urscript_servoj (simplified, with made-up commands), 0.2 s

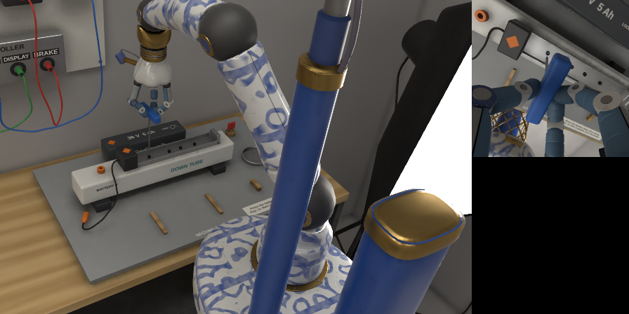R joints -41 30 -40 91 20 65 83, 533 103 1070, 2 0 -100, 6 -100 0, 9, tips 0 -18 145, 6 8 142, -3 8 141. Torso joints 582. Base. Camera -475 548 1797, 65 -46 -61, -50 -86 11
servoj([-0.7200, 0.5197, -0.6983, 1.5967, 0.3539, 1.1402, 1.4549])
rq_move(239)
set_thumb([0.000, -0.018, 0.145])
set_index([0.006, 0.008, 0.142])
set_middle([-0.003, 0.008, 0.141])
set_torso([0.582])
set_base([0.000, 0.000, 0.0000])

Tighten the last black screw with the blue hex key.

servoj([-0.6643, 0.5004, -0.6247, 1.5753, 0.3139, 1.1500, 1.0247])
rq_move(191)
set_thumb([0.000, 0.018, 0.119])
set_index([-0.026, -0.015, 0.105])
set_middle([0.026, -0.015, 0.107])
set_base([0.000, 0.000, -0.0001])
